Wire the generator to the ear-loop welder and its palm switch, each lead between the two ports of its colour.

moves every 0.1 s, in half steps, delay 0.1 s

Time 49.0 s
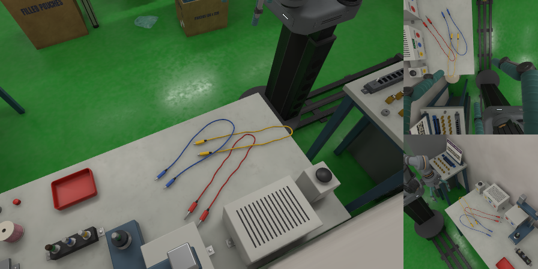C558 R524602411491599493410495544128e564543462

hold
B503500500
B511500500
B521500500
B532500500
B542501500
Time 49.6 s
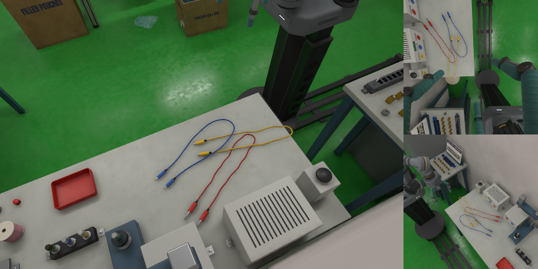C558 R517602408491599493410495544128e557543459

B551501499
B558500499
B562500500
B565501500
B567501499
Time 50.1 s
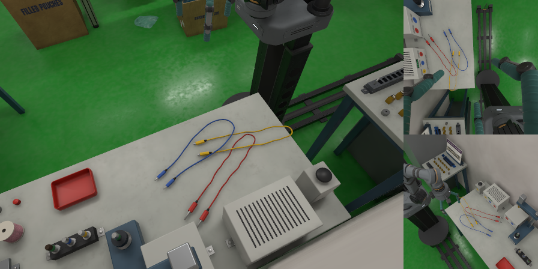C558 R488602395491599493410495544128e528543446

B567500499
B565501500
B562501500
B556500500
B549501499
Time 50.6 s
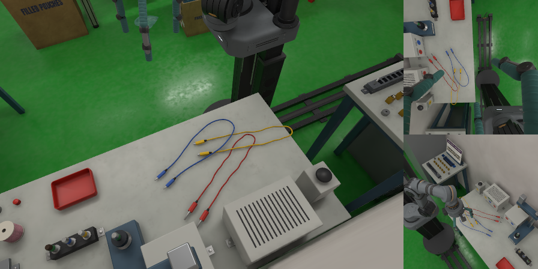C558 R456602381491599493410495544128e496543432

B540501499
B531500500
B520500500
B509500500
hold
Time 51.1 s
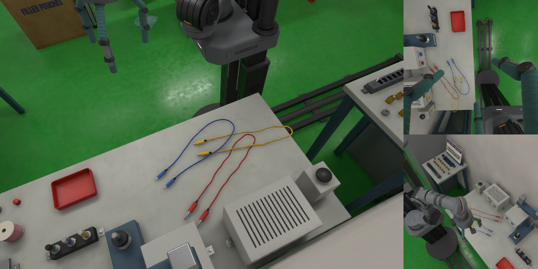C558 R442602375492599493410495544128e483543426

hold
hold
hold
hold
R501500498
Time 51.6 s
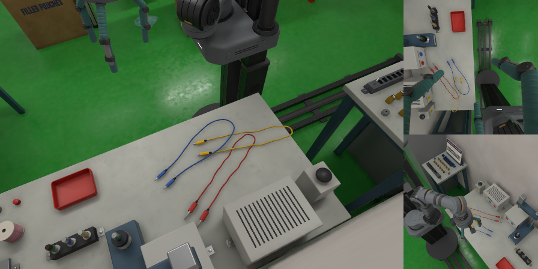C558 R443602375491599493410495544128e483543426

R505504491498496499500
R508512482497490498500
R515520469495484497500
R522524457493480496500
R530530446491476495500
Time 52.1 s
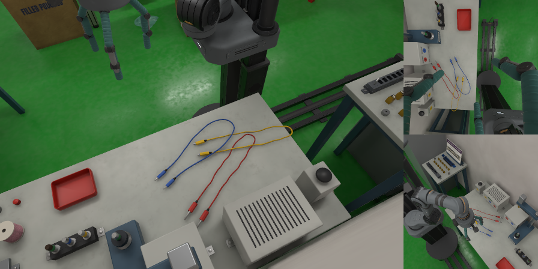C558 R446606369495599489406499534128e483543424

R540536437488472493500e491502491
R550542427484470491500e490502492
R556544419480468491500e493502487
R568546414478470490500e497502485
R579546411475472488500e498504483
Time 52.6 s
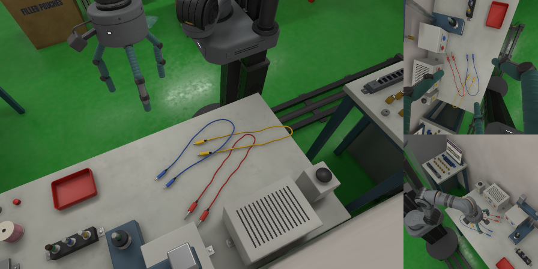C558 R460617349507597476401509506128e481544420

R585548412473474487500e499504481
R588548416473480487500e502504480
R588548421472486489500e503504479
R583550429474492490500e504506480
R572552441476498494500e505508478
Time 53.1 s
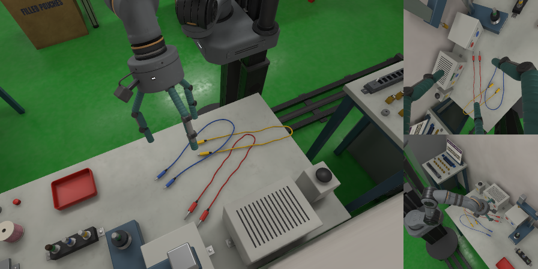C558 R484631327522588458403518486128e482546412

R558556454479504497500e510508478
R541562468485510503500e511508476
R524570486490514510500
R504574505494516515500
R488576521498514524500
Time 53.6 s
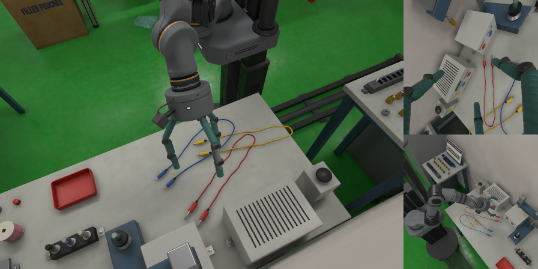C558 R493649321514583446401512493128e485549405

R474570531502510533500
R467560534503500543500e532512475
R470550534506488551500e538514473
R469536531510480556500e542514473
R471520523511474559500e547514473
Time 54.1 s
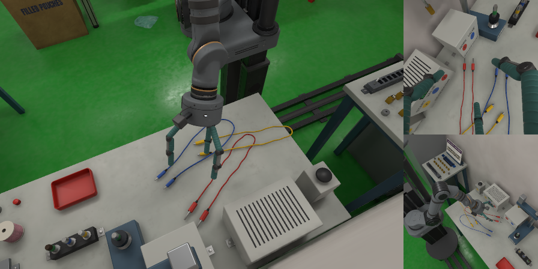C558 R485663329482583448405472488128e494552399

R475510520512472557500e546514475
R480502516513472555500e544514479
R481496517513476551500
R485492515512478544500
R489490512511482538500
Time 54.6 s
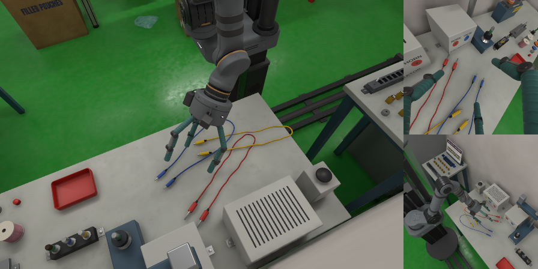C558 R480664334456574448434435463128e504555394

R491490509510486531500
R492492507508490523500
R494494506505492516500
hold
R500498500501500503500
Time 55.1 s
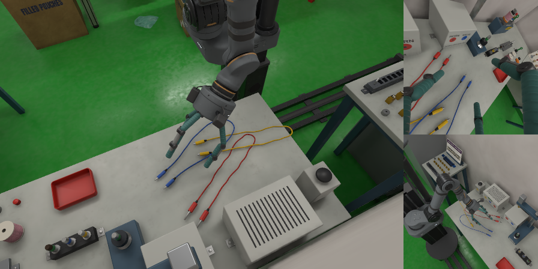C558 R478662336448567448452426453128e509556393

hold
hold
R500500500500500500500
R498506499500500500460
R494524494500500500460
R487546490500500500460
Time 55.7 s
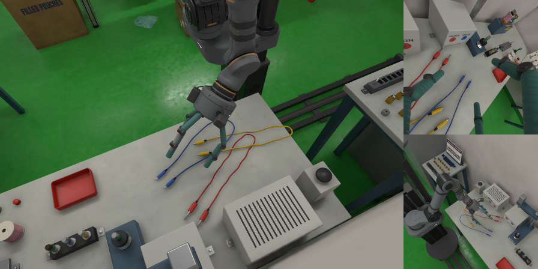C558 R477662335447567448452426453126e510558390

R481564485500498500460
R478568486500498500460e490558453
R484554489500500500460e491548467
R488534493501500498467
R495518497
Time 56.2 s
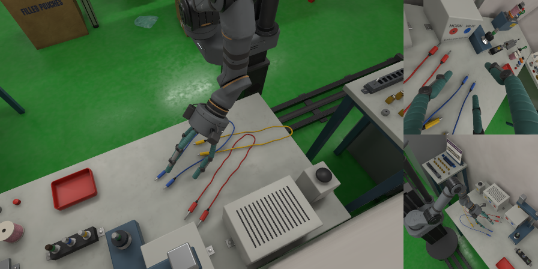C558 R473678332447567448453426453085e508571380

hold
R500502500
hold
hold
R486520501500498500460
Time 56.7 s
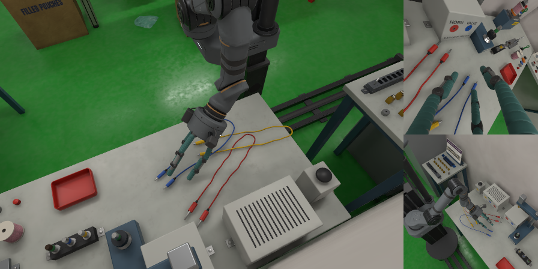C558 R472679332447567448452426453065e508571379

R469540501500496500460
R465554501498496499460
R469560501498496499464
R484556500
R494544499
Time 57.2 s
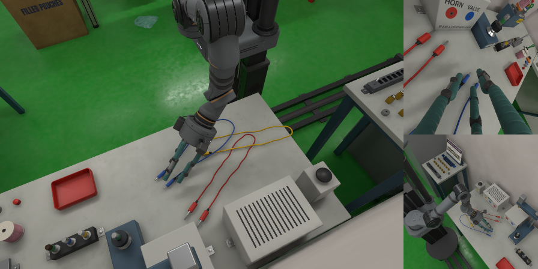C558 R465693332449567446454426452034e502584372

R499530497
R498520499
R499510502
hold
hold
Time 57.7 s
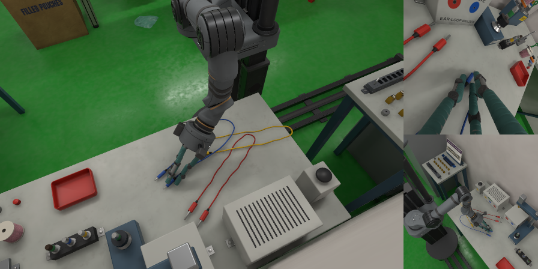C558 R465697331449567446454425452023e503589371

R501506503503500499477
R503508504
hold
R500506500
hold
R498504499500500500500
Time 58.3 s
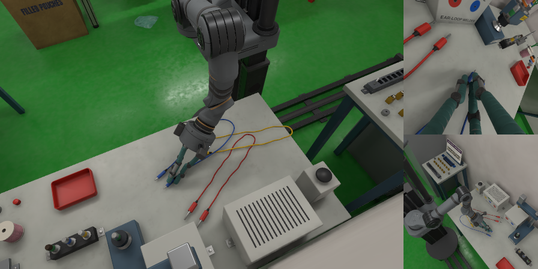C558 R465698332449567446454426451014e503589371

hold
hold
hold
hold
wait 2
R502482501500494500500
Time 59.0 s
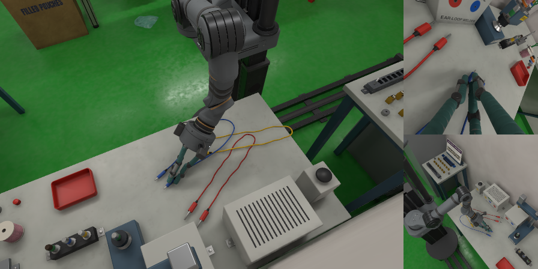C558 R465698332449567446454425452013e503589371

R508460502500486500500
R523458504501476498500
R541468505500470500500
R555476503500466500500
R561478502500464500500
